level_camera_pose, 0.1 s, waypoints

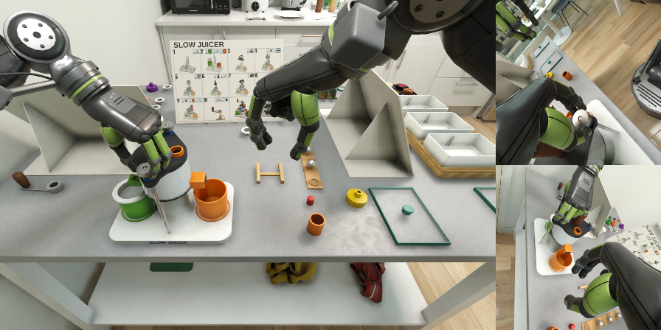R 45 209 280, 1 100 0, -82 1 57, 35, tips 15 22 125, 24 72 126, 7 72 125, -10 40 66, -22 39 60. L -185 293 325, 0 100 0, -98 0 21, 23, tips 15 -27 124, 24 -65 126, 6 -65 126, -10 -42 58, -22 -41 52. Base. Head 0 41. Camera 1337, 0 66 75, 100 0 0
R511552320501600500418501557035t500500500i500500500m500500500r500500500l500500500 L454573331500600500402500521023t500500500i500500500m500500500r500500500l500500500 B500500500 E500500

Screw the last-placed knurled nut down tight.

R511552320501600500418501557036r500499499l500501499 L454573331500600500407500537008t500493499i499504499m500505498r500501500 B500501500 E495504
